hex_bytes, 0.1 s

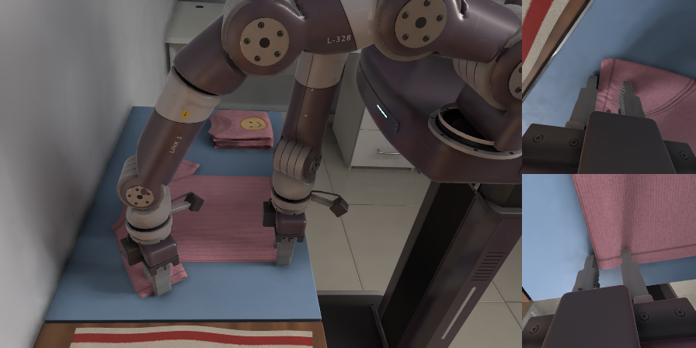R 86 595 540, 0 100 0, -6 0 100, 31. L -140 597 460, 1 100 1, -58 0 82, 31. Base. Camera 1391, 4 60 80, 100 -7 0

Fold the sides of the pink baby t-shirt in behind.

8067FF813800800800ABD7FF7FC809800800800AA0800800800
